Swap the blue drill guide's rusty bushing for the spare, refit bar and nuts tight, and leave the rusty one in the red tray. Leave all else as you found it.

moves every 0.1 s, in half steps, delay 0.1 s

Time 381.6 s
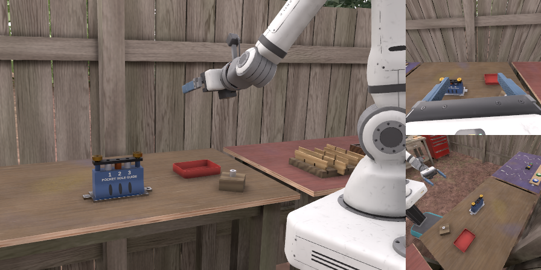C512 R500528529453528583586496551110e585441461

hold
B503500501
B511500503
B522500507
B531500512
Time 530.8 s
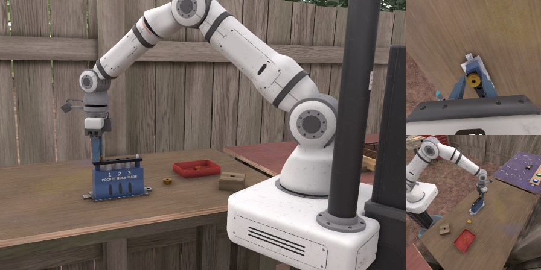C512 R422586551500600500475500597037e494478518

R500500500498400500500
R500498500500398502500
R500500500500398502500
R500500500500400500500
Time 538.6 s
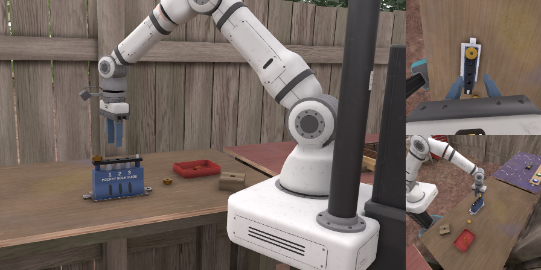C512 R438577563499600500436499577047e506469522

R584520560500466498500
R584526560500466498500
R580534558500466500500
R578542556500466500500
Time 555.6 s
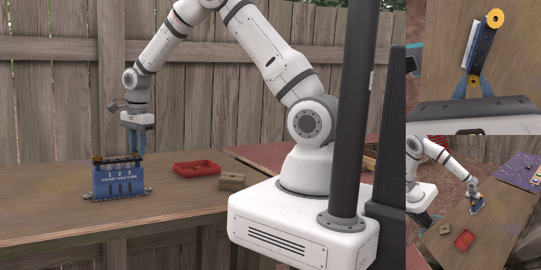C512 R450585565500600500441500581029e509467524

R502500502500616500500
R502500502500614500500
R502500502500606498510
R502500502500568498508
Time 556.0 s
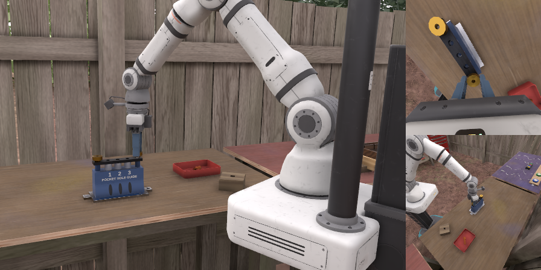C512 R450585565500600500520500598029e509467524

hold
R502500500500504500500
hold
hold
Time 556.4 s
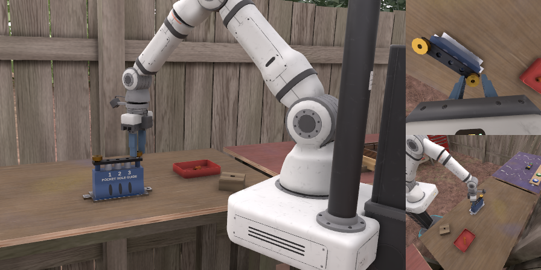C512 R450586565500600500540500592037e509467524

hold
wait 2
R498500500500456500500
R498500502500412500500
R500500500500394500500
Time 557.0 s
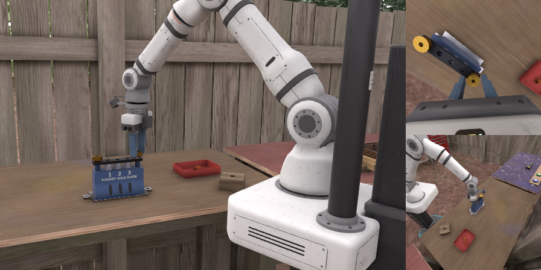C512 R450586565500600500519500598037e509468524

R502498500500394500500
R500498500500394502500
R500500500500394502500
R500500500500394500500
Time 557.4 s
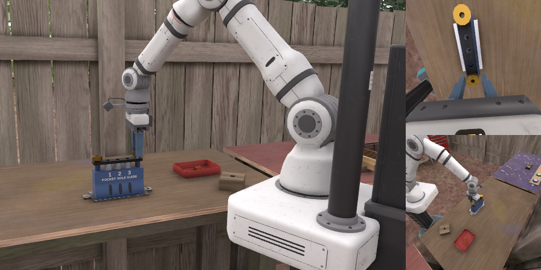C512 R450585565500600500445499583037e509467524

R500500500500394500500
R500500500498394500500
R502500500498394500500
R500498500500394500500
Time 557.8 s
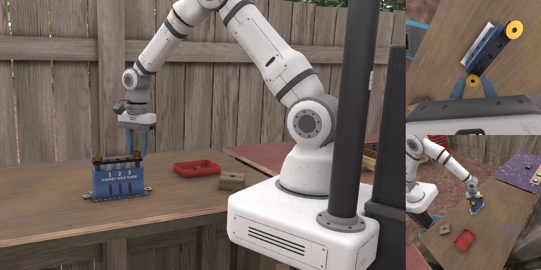C512 R450586565500600500402500520037e509468524

R500498500500394500500
R500500500500394500500
R500500500500394500500
R500500498500392500500
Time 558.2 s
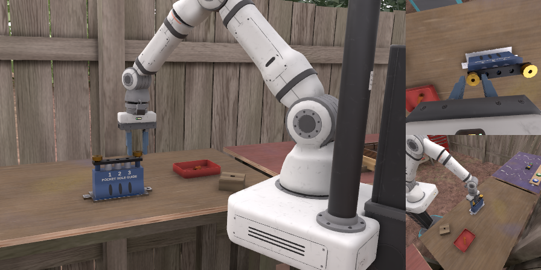C512 R450586565500600500416500446037e509468524

R500500498500392500500
R502500500500394500500
R502500500498394500500
R500498500498394500500
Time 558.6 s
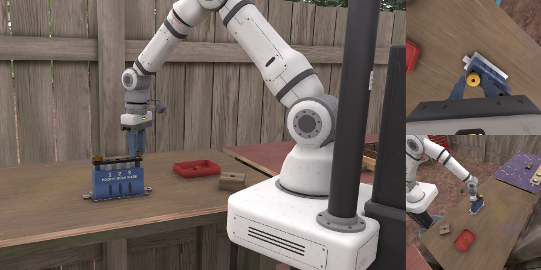C512 R450586565500600500479500402037e509467524

R500498500500394500500
R500500500500394502500
R500500500500394502500
R500500500500394500500
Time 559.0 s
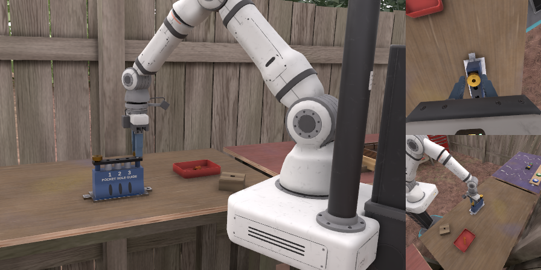C512 R450586565500600500554500416037e509467524

R500500500500394500500
R500500500500394500500
R500498500500392500500
R500498500500392500500
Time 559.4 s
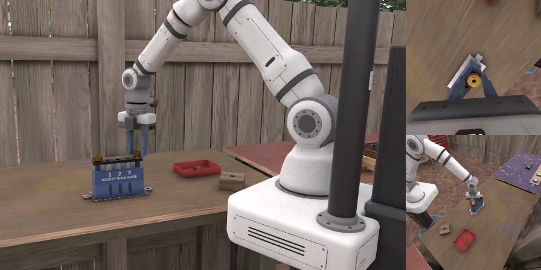C512 R450586565500600500598500478037e509468524

R500500500500394500500
R502500500498394502500
R502500500498400500500
R500498500500438500500
